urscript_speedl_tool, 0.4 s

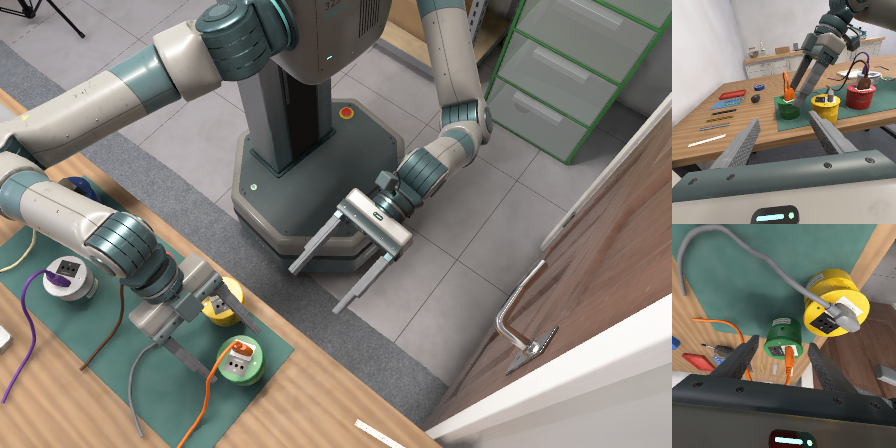R -172 872 192, 44 82 -36, 63 0 77, 90. L -31 847 288, -68 24 -70, -72 0 70, 90. Camera 1719, 0 90 43, 100 0 0

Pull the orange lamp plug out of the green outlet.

speedl(in_tool([-0.001, 0.000, 0.060, 0.00, 0.00, 0.00]), a=5) # right
rq_move(76) # right
speedl(in_tool([0.000, 0.000, 0.000, 0.00, 0.00, 0.00]), a=5) # left
rq_move(76) # left
